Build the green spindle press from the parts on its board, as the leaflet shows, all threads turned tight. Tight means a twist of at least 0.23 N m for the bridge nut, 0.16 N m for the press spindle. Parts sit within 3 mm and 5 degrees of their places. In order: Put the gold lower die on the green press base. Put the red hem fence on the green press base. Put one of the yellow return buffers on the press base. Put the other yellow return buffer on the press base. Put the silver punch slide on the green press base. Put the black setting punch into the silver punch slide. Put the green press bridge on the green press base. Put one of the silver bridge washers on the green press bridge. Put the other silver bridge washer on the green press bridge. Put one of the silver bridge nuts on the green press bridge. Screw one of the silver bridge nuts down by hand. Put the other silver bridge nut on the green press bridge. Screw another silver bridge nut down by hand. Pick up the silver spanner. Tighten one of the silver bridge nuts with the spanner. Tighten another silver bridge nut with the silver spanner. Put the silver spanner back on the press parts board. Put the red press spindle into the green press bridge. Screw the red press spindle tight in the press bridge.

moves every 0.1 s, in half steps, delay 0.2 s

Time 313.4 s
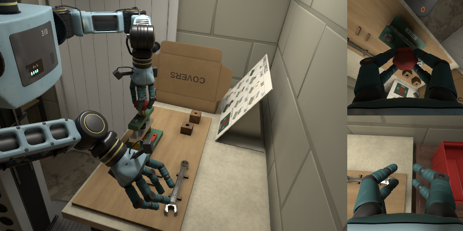C532 R499611344575565485480500402029t519478631i519523631m481523631r481477631e405556301 L478600429500600500457500590031t519524630i519477631m481478630r481523631e461549504

L498500501498446501500t500504500i500495500m500495500r500504500
L496500501498402501500t500506500i500493500m500492500r500506500
L496500501500364500500r500507500e500494500
L496500501500346500500t500502500i500497500
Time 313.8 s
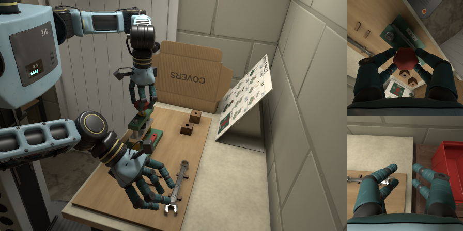C532 R499611344575565485480500402029t519478631i519523631m481523631r481477631e405556301 L478600429500600500444500583039t519528631i519473631m481474630r481527631e461549504

L499498502500340500500r500502500
L499498502500336500500
L499498502500336500500r500499500
L499500502500336500500e499490498
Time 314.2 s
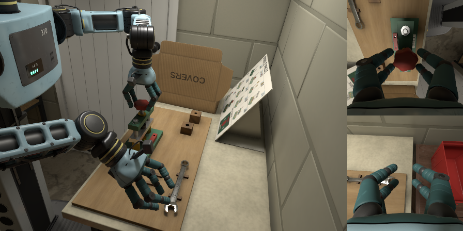C532 R499611344575565485480500402029t519478631i519523631m481523631r481477631e405555301 L478600429500600500404500528046t519531631i519469631m481469630r481532631e461549504

L499500502500336500500
L497498503499336498500
L497498503500336500500
L497498503500336500500
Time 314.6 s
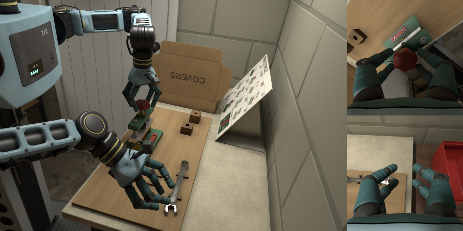C532 R499611344575565485480500402029t519478631i519523631m481523631r481477631e405556301 L478600429500600500424500435046t519531631i519469631m481469630r481531631e461547504

L499500502500336500500
L498500501500336500500
L498500501500336500500
L498498501500336500500e499488498
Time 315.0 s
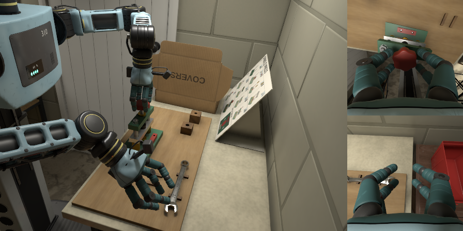C532 R499611344575565485480500402029t519478631i519523631m481523631r481477631e405556301 L478600429500600500502500400046t519531631i519469631m481469630r481531631e461547504

L499498502500336500500
L499498502500336500500
L497498503500336500500
L499500502500336500500
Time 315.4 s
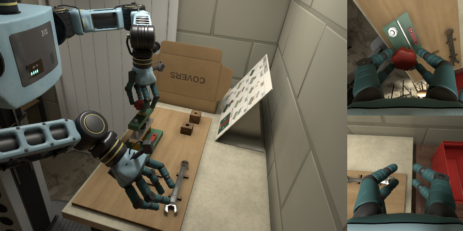C532 R499611344575565485480500402029t519478631i519523631m481523631r481477631e405556301 L478600429500600500578500438046t519531631i519469631m481469630r481531631e461545504

L499500502500338500500
L499500502500338500500e498488501
L498498501500336500500
L496498501500344500500
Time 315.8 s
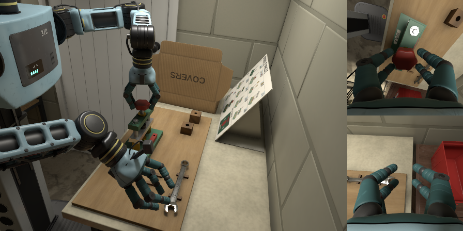C532 R499611344575565485480500402029t519478631i519523631m481523631r481477631e405556301 L478600429500600500598500520046t519531631i519469631m481469630r481531631e461544504

L497498503500384500500
hold
L499500502
hold
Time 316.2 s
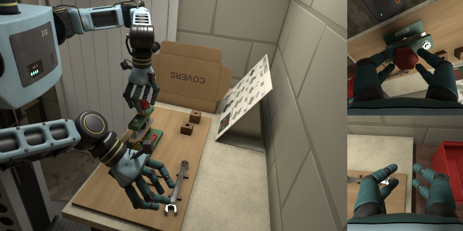C532 R499611344575565485480500402029t519478631i519523631m481523631r481477631e405556301 L478600429500600500557500582046t519531631i519469631m481469630r481531631e461542504

hold
hold
Lt499495500i500506500m500505500r500494500
L499498502500502500500t499489500i500512500m500511500r500488500
L499498502500504500500t500489500i500511500m500511500
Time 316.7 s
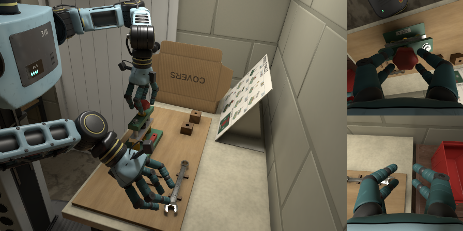C532 R499611344575565485480500402029t519478631i519523631m481523631r481477631e405556301 L478600429500600500550500586046t519531631i519469631m481469630r481531631e461542504

L499498502500514500500t500499500i500503499m500503500r500497499
L498500501500552500500t500497498i500508497m500504498r500495497
L498500501500598500500m500504498r500495498
L498500501500634500500i500507498m500504499
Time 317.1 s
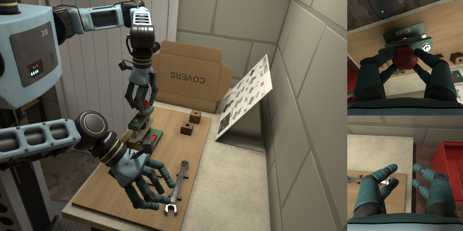C532 R499611344575565485480500402029t519478631i519523631m481523631r481477631e405556301 L478600429500600500552500585034t519525631i519475632m481476631r481524631e461542504

L499500502500652500500i500507498
L499500502500660500500t500495499i500509497m500505499r500494498
L499500502500662500500i500510497m500506498r500493498e501506502
L499500502499662498500t500495499i500511497m500507498r500492498
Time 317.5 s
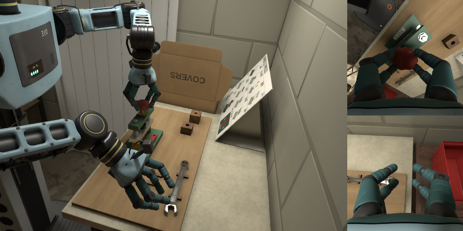C532 R499611344575565485480500402029t519478631i519523631m481523631r481477631e405556301 L478600429500600500591500541034t519525630i519475631m481477630r481523630e461544504

L499500502499662498500
L499500502499662498500
L499500502500662500500m500507498
L501500502500662500500i500512497
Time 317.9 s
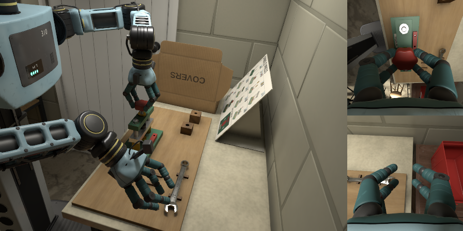C532 R499611344575565485480500402029t519478631i519523631m481523631r481477631e405556301 L478601429500600500590500457033t519524630i519475631m481477630r481523630e461545504

L501500502500664500500
L501500502500664500500
L501500502499662498500e500502500
L500500500499662498500i500511497
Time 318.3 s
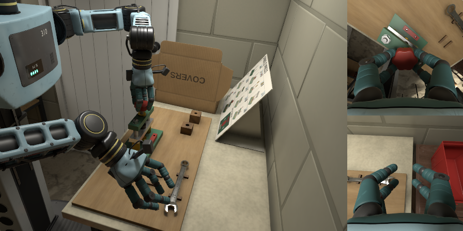C532 R499611344575565485480500402029t519478631i519523631m481523631r481477631e405556301 L478601429500600500526500403033t519524630i519475631m481477630r481523630e461547504

L500500500499662498500
L500500500500662500500
L500500500500662500500
L500500500500662500500
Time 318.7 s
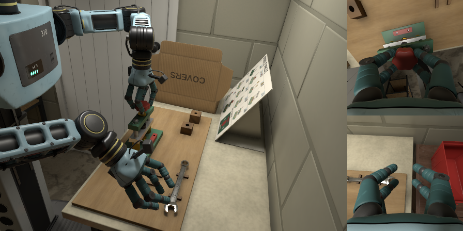C532 R499611344575565485480500402029t519478631i519523631m481523631r481477631e405556301 L478601429500600500442500418032t519524630i519476631m481477630r481523630e461547504

L499500498500662500500
L499500498500662500500
L499500498500664500500
L499500498500664500500e500498500
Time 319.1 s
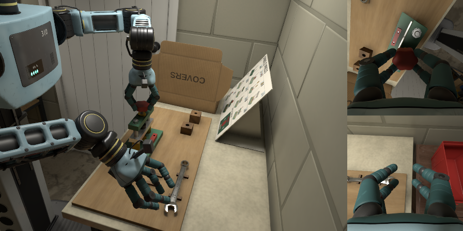C532 R499611344575565485480500402029t519478631i519523631m481523631r481477631e405556301 L478601429500600500400500491032t519524630i519476631m481477630r481523630e461549504

L498500499500656500500
L498498499500614500500
L498498501500568500500
hold
